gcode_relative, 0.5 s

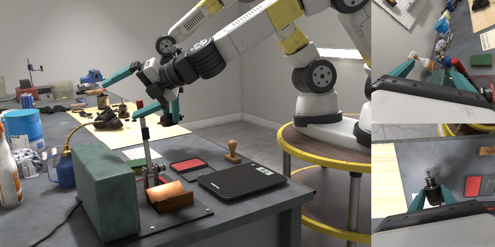R 555 -383 128, 0 0 -100, -18 98 0, 47. L 812 -115 279, 59 -70 -39, -59 -5 -80, 110. Camera 1096 819 470, -43 -86 -27, -89 46 -6

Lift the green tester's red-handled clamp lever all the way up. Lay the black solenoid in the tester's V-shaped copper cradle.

T1 G91 G1 X0.8 Y0.3 Z5.3 A0.0 B0.0 C0.0 S37.2
T2 G91 G1 X0.8 Y-5.1 Z-0.7 A0.0 B0.0 C0.0 S110.0
